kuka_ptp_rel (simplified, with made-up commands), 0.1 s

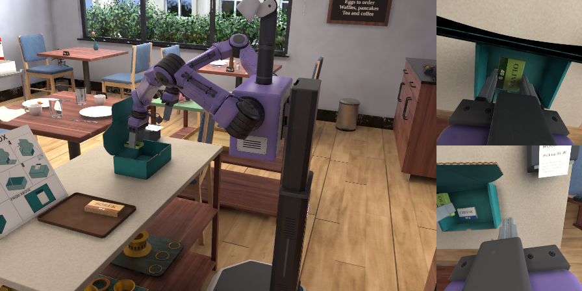R joints 136 37 40 106 -47 -64 65, 533 -179 184, 20 8 -98, 4 -100 -7, 0. L joints 123 0 38 78 -31 -59 65, 583 30 123, 18 -1 -98, -3 -100 0, 49. Torso joints 716. Base. Camera -204 1408 722, 27 -89 -36, -95 -30 3

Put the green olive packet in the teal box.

R: PTP_REL {A1 -0.09, A2 -0.03, A3 0.02, A4 -0.11, A5 0.03, A6 -0.01, A7 -0.07}
R: GRIP(5.0)
L: PTP_REL {A1 -1.99, A2 -0.79, A3 -0.55, A4 -1.78, A5 -0.43, A6 0.77, A7 -0.55}
L: GRIP(39.1)
